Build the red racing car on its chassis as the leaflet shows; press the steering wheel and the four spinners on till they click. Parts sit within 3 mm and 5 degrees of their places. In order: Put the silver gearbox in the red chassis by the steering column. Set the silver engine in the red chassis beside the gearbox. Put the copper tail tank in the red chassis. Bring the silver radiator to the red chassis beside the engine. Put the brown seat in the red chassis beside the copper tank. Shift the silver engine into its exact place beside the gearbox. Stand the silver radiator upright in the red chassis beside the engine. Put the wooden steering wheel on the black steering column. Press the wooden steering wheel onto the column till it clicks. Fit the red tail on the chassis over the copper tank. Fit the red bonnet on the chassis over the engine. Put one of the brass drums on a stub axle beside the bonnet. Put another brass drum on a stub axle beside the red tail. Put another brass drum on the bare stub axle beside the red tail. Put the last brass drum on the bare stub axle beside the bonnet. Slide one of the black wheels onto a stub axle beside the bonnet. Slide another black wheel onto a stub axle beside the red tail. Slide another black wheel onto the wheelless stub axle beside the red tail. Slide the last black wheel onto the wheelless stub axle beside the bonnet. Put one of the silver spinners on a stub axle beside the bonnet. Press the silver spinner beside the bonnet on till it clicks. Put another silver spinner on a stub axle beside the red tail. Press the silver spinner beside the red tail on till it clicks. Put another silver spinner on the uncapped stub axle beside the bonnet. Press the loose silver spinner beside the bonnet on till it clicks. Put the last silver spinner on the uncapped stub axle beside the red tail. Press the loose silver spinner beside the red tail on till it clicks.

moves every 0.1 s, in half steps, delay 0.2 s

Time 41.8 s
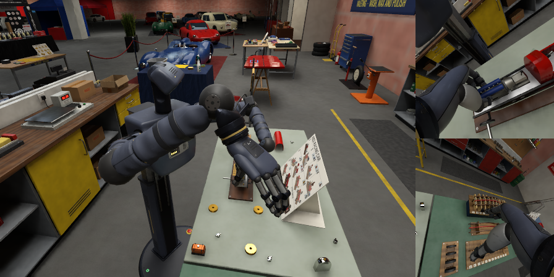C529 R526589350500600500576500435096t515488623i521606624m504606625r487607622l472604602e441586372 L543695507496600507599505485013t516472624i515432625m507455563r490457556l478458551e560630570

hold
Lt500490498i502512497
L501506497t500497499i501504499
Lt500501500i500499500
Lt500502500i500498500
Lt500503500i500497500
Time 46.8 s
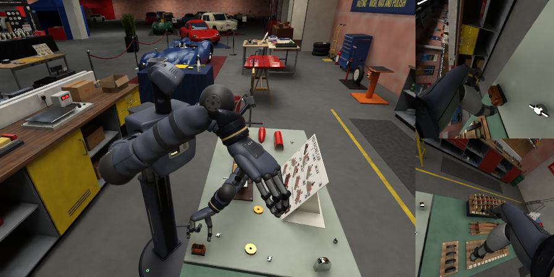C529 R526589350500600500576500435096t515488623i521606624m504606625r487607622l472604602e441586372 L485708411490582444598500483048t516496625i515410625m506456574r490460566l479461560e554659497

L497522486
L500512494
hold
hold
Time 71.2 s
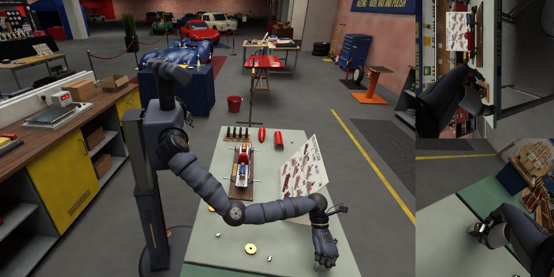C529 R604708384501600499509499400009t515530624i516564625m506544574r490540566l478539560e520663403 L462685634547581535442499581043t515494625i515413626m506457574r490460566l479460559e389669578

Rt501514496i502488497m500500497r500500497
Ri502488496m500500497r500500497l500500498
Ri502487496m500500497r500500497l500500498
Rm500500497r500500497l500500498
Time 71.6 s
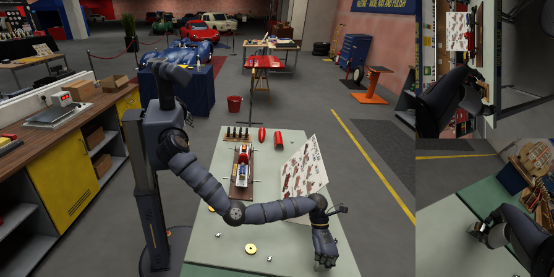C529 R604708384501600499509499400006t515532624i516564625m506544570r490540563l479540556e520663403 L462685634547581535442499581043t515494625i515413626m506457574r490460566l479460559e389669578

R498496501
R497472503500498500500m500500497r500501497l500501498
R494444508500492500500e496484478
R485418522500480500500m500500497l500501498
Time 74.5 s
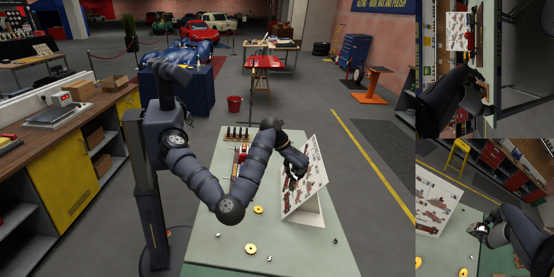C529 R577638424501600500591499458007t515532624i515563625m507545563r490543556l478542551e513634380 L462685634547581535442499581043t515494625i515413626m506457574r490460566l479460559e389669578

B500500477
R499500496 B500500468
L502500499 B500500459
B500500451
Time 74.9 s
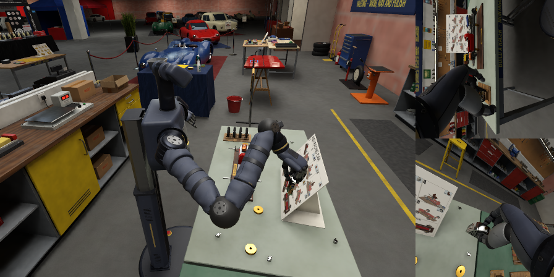C529 R574638417501600500589499454007t515532624i515563625m507545563r490543556l478542551e509634377 L469685633548581532446499584043t515494625i515413626m506457574r490460566l479460559e392669580

B500500444
R499498498 B500500438
B500500432
R497498499500502500500 L501498497 B500500428
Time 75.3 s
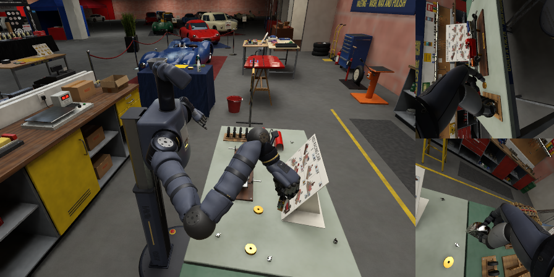C529 R559638397501600500580499441007t515532624i515563625m507545563r490543556l478542551e490634368 L490685627553581524460499592043t515494625i515413626m506457574r490460566l479460559e405669586

B500500424
L500500500 B500500422
B500500421
B500500421
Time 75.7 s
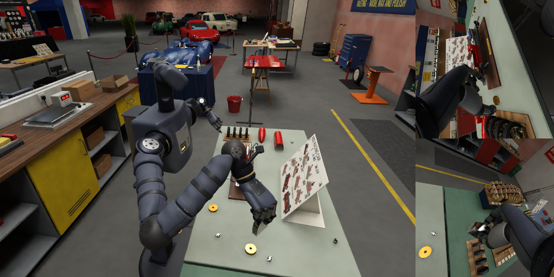C529 R533638372501600500564499423007t515532624i515563625m507545563r490543556l478542551e461633360 L518685612557581512482499598043t515494625i515413626m506457574r490460566l479460559e425669591

B500500421
B500500423
B500500427
R500500500 B500500431
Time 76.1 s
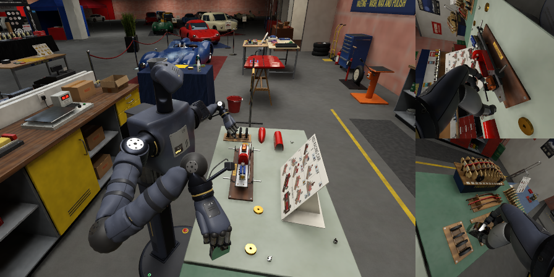C529 R500638353501600500544499410007t515532624i515563625m507545563r490543556l478542551e427633359 L544685589558581498506499600043t515494625i515413626m506457574r490460566l479460559e449669592

B500500436
B500500443
B500500450
L499500503 B500500458
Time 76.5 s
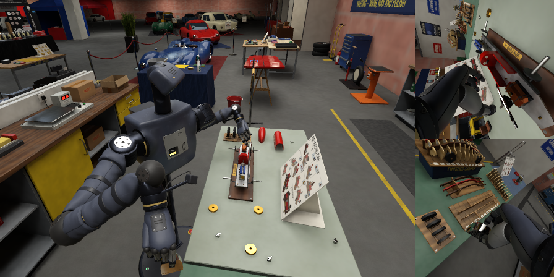C529 R469638344501600499524499403007t515532624i515563625m507545563r490543556l478542551e397633365 L560685566556581486526499596043t515494625i515413626m506457574r490460566l479460559e469669588

R503498501 B500500466
B500500475
R503500501 B500500484
R503500501 L499500503 B499500493
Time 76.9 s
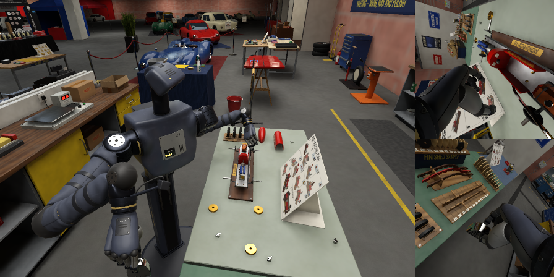C529 R450638341501600499512499401007t515532624i515563625m507545563r490543556l478542551e380634372 L568685551554581479538499592043t515494625i515413626m506457574r490460566l479460559e480669583

R503500501500498500500 B494500499
R501498502 B483500501
B470500501
B458500500
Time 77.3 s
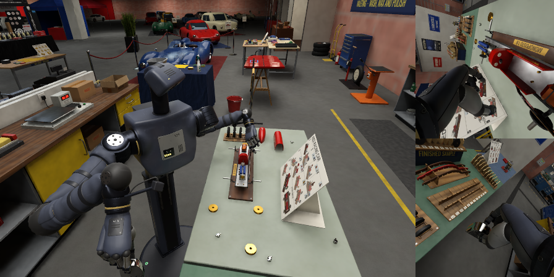C529 R447639342500600500511500401007t515532624i515563625m507545563r490543556l478542551e376634374 L568685549553582478540498592043t515494625i515413626m506457574r490460566l479460559e482669583

B449500500
B443500500
B439500500
B439500500
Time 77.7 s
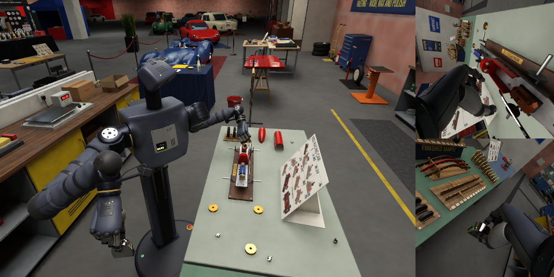C529 R434638358501600499511499401007t515532624i515563625m507545563r490543556l478542551e366634388 L555685566554581478540499592043t515494625i515413626m506457574r490460566l479460559e472669597

B443500500
B449500499
Rt500513496 B457500499
B468500500
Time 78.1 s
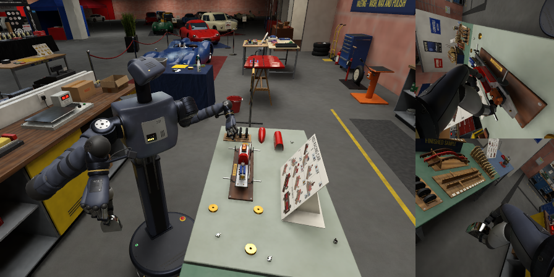C529 R418638380501600499511499401007t515532624i515563625m507545563r490543556l478542551e350634409 L540685587554581478540499592043t515494625i515413626m506457574r490460566l479460559e456669618

B481500500
B493500501
B500500505
B501500513
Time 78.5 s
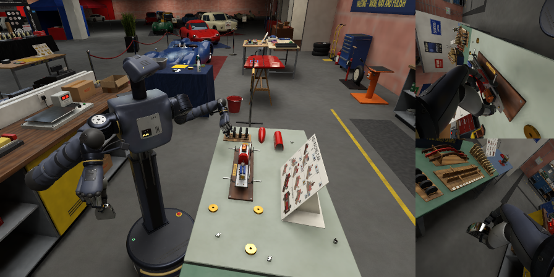C529 R411638390501600499511499401007t514532624i515563625m507545563r490543556l478542551e341634421 L532685597554581477540499592043t515494625i515413626m506457574r490460566l479460559e447669630

B500500522
R499496504 B500500530
L498500507 B500500537
R503500501 B500500543
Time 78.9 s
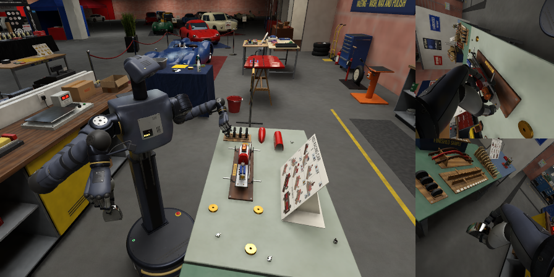C529 R419638389501600500516499401007t514532624i515563625m507545563r490543556l478542551e345634419 L530685602555581480536499593043t515494625i515413626m506457574r490460566l479460559e444669631

R504502499 B500500550
B500500556
R501498502 B500500562
B500500566
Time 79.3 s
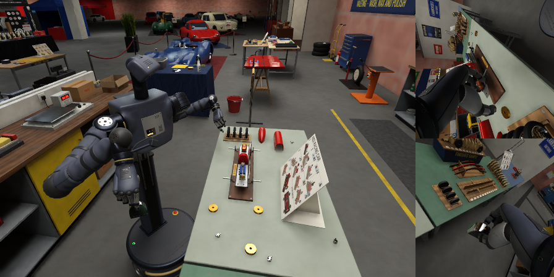C529 R441638393501600500530499404007t514532624i515563625m507545563r490543556l478542551e362634413 L521685619557581488522499598043t515494625i515413626m506457574r490460566l479460559e432669636

B500500571
B500500575
L498500501 B500500578
R501498502 B500500579
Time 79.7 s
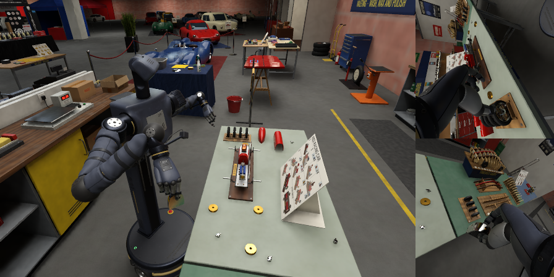C529 R472638405501600500549499413007t514532624i515563625m507545563r490543556l478542551e390634407 L503685643558581500501499600043t515494625i515413626m506457574r490460566l479460559e414669640

R501498502 B500500580
B500500581
B500500581
Rt502513496 B500500580
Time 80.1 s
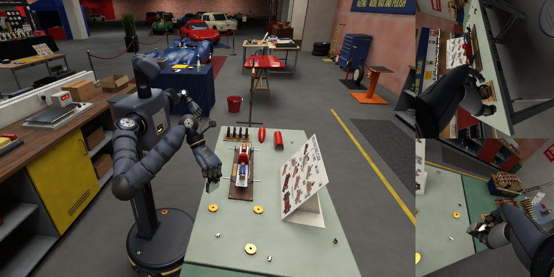C529 R505638426501600500569499427007t514532624i515563625m507545563r490543556l478542551e425634408 L476685664556581515477499597043t515494625i515413626m506457574r490460566l479460559e390669639

B500500579
B500500576
B500500572
B500500568
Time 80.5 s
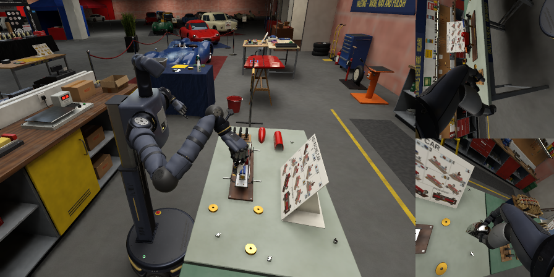C529 R531638454501600500584499446007t514532624i515563625m507545563r490543556l478542551e458634417 L445685678551581528454499589043t515494625i515413626m506457574r490460566l479460559e368669633

L500500500 B500500563
B500500557
R499500498 B500500551
L502500499 B500500545
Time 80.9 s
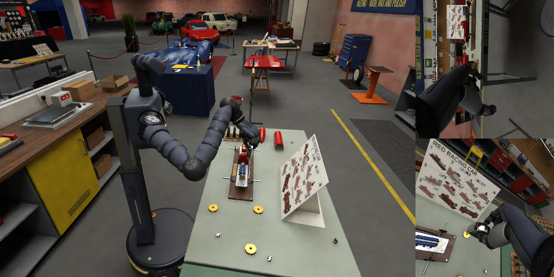C529 R548638485501600500594499467007t514532624i515563625m507545563r490543556l478542551e488634435 L414685684543581539435499576043t515494625i515413626m506457574r490460566l479460559e347669621

R499498498 B500500538
R499498498 B500500531
B500500523
R499500498 B500500515
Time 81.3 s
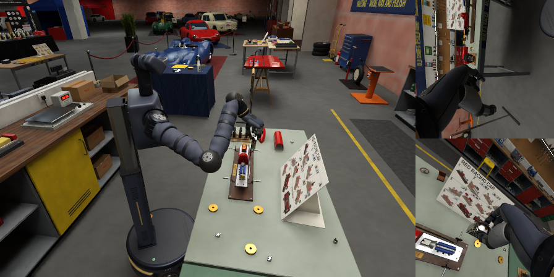C529 R554638501501600500597499477007t514532624i515563625m507545563r490543556l478542551e499634444 L399685684539581543427499568043t515494625i515413626m506457574r490460566l479460559e339669615

R499500496 L502498499 B500500507
hold
hold
hold
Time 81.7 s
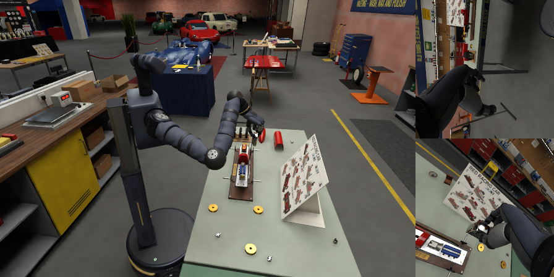C529 R555638506501600500598499481007t514532624i515563625m507545563r490543556l478542551e504634448 L393685684537581545424499565043t515494625i515413626m506457574r490460566l479460559e336669612

hold
R494510496500486500500e484494478
R490522491500472500500e461486450
R486528486500460500500
R484532485500452500500
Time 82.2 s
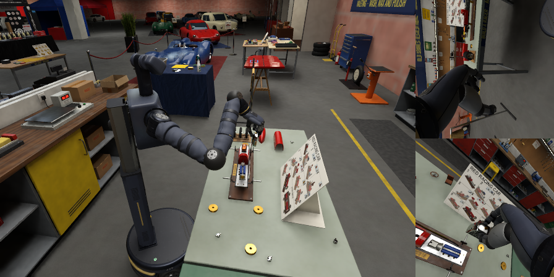C529 R555639506501600500599499485007t514532624i515563625m507545563r490543556l478542551e502633446 L394685684537581545424499565043t515494625i515413626m506457574r490460566l479460559e336669612

R485532486500448500500
R487530488502446499500
R488528490502444499500
R488526490500444500500
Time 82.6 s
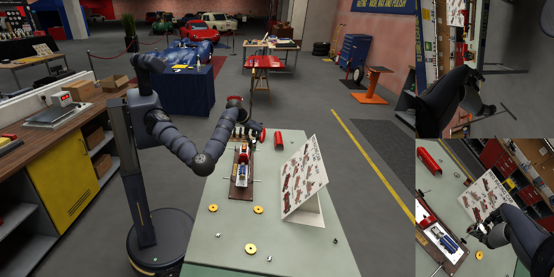C529 R552646503500600500598500520007t514532624i515563625m507545563r490543556l478542551e490631434 L394685683537581545424499565043t515494625i515413626m506457574r490460566l479460559e336669612

R490526489500446500500
R490528489502446499500
R487528488502446499500
R487528488500446500500
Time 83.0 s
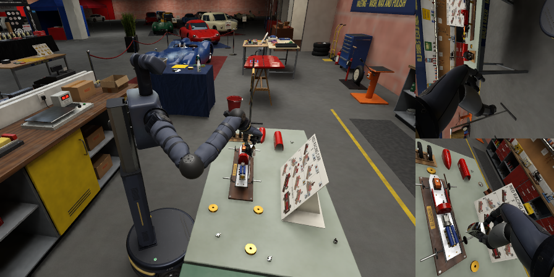C529 R549652501500600500581500558007t514532624i515563625m507545563r490543556l478542551e481627427 L394685684537581545424499565043t515494625i515413626m506457574r490460566l479460559e336669612

R487530488500446500500
R487532488500444500500
R486536484500444500500
R481546483500450500500
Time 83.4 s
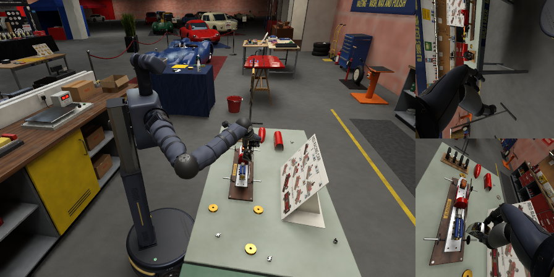C529 R546659498500600501551499586007t514532624i515563625m507545563r490543556l478542551e477626425 L394685684537581545424499565043t515494625i515413626m506457574r490460566l479460559e336669612

R475570477500468500500
R471590472
R477586478
R488568491t503513496
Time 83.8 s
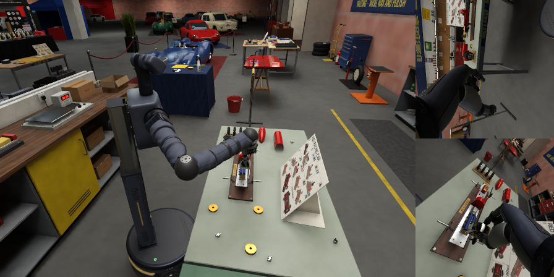C529 R542670494500600501518499598007t514532624i515563625m507545563r490543556l478542551e476627425 L394685684537581545424499565043t515494625i515413626m506457574r490460566l479460559e336669612

R496538499
hold
hold
R500498500
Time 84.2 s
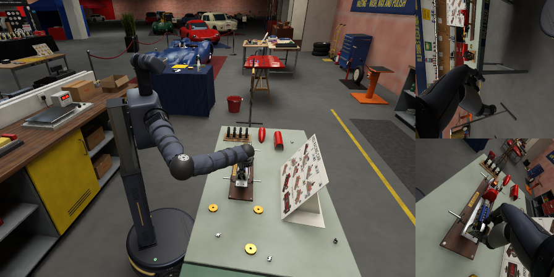C529 R539685491500600501518499598007t515532624i515563625m507545563r490543556l478542551e473625423 L394685684537581545424499565043t515494625i515413626m506457574r490460566l479460559e336669612

R499500498
R501510496498498501500
R500520494499498503500
R500522494
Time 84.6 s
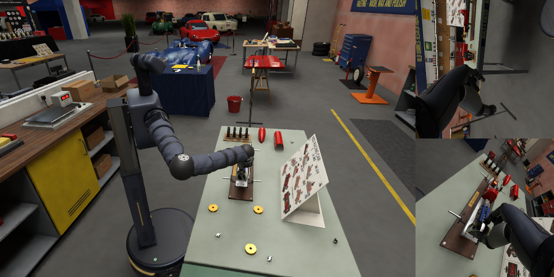C529 R539685491500600501518499598007t516532624i515563625m507545563r490543556l478542551e473625423 L394685684537581545424499565043t515494625i515413626m506457574r490460566l479460559e336669612

R499520496
R500516500
R501510502t500513496 L498500501
R501508502
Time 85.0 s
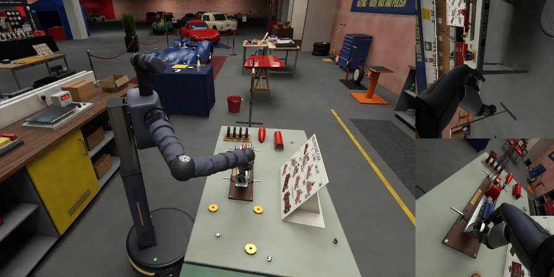C529 R539690490499600501517500599007t516532624i515563625m507545563r490543556l478542551e474626423 L394685684537581545424499565043t515494625i515413626m506457574r490460566l479460559e336669612

R500510500
R500510500
R500510500
hold
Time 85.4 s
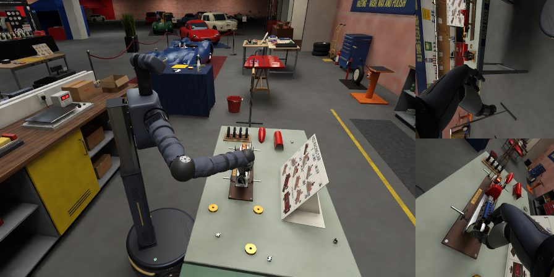C529 R539691490499600501517500599007t515532624i515563625m507545563r490543556l478542551e474627424 L393685684537581545424499565043t515494625i515413626m506457574r490460566l479460559e336669612

hold
R500502500
R500492500
R500482500
R500474500499500498500
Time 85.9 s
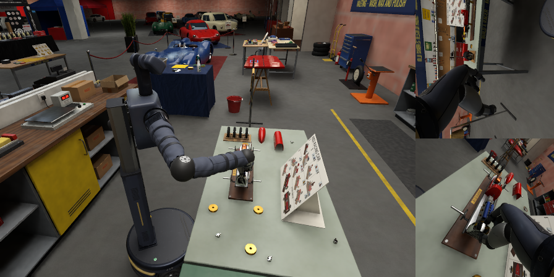C529 R539691490499600500517500599007t515532624i515563625m507545563r490543556l478542551e474627424 L393685684537581545424499565043t515494625i515413626m506457574r490460566l479460559e336669612

R498480501
R497490499 L500500500
hold
hold
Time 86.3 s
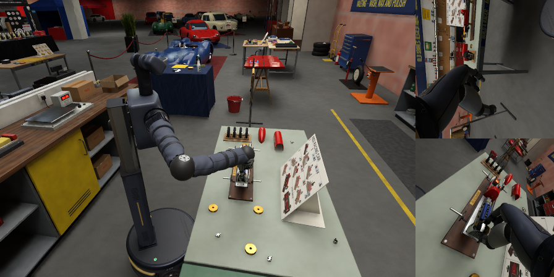C529 R539687490500600500517500599007t515532624i515563625m507545563r490543556l478542551e474625423 L393685684537581545424499565043t515494625i515413626m506457574r490460566l479460559e336669612

hold
R500500500
R500500500
hold
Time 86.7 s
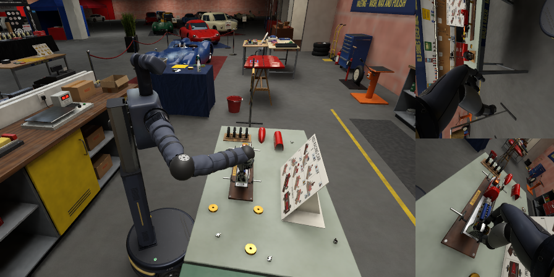C529 R539687490500600500517500599007t515532624i515563625m507545563r490543556l478542551e473625423 L394685683537581545424499565043t515494625i515413626m506457574r490460566l479460559e336669612

hold
R500510500503502501500
R499518503
R499518503
R500512500
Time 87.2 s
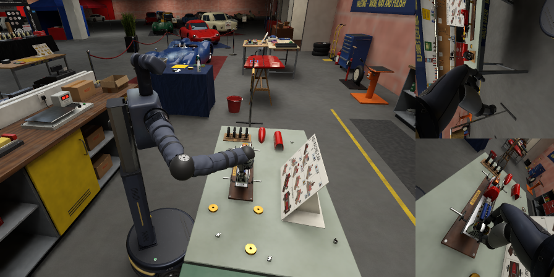C529 R539688490499600501518499598007t515532624i515563625m507545563r490543556l478542551e473625423 L394685684537581545424499565043t515494625i515413626m506457574r490460566l479460559e336669612

R500508500
R500508500 L498500501
R500510500
R498512501
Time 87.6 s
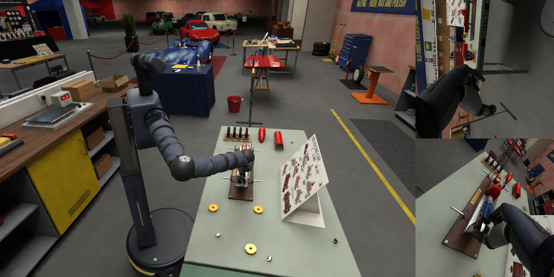C529 R539691490499600501518499598007t515532624i515563625m507545563r490543556l478542551e474627423 L394685684537581545424499565043t515494625i515413626m506457574r490460566l479460559e336669612

L502500499
R500512500501500502500
hold
hold
